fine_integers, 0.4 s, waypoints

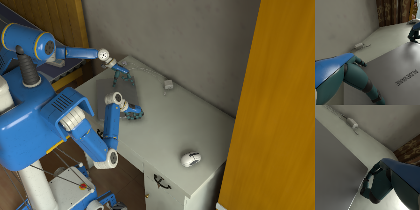R 484 -164 1, 1 -1 -100, 82 -58 2, 3, tips 18 33 107, 18 58 108, 6 44 63. L 619 81 26, -25 -34 -91, -77 63 -3, 73, tips 17 15 121, 16 -104 124, 6 -44 75. Base. Camera -417 -1240 1523, 50 50 -71, 70 -71 -1
48412,-16391,65,27731,14378,58,310,1765,3313,10652,1840,5822,10822,645,4424,6315,61898,8072,2591,11703,-24885,2879,7343,1735,1477,12072,1566,-10362,12443,616,-4371,7479,0,0,0

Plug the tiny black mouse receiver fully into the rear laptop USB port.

48218,-16814,-306,27736,14384,21,23,1786,3631,10480,1936,5403,10578,648,4430,6312,61512,8333,1064,11696,-24786,2522,5830,1221,581,12287,1399,-8969,12733,618,-4370,7469,0,6,-1
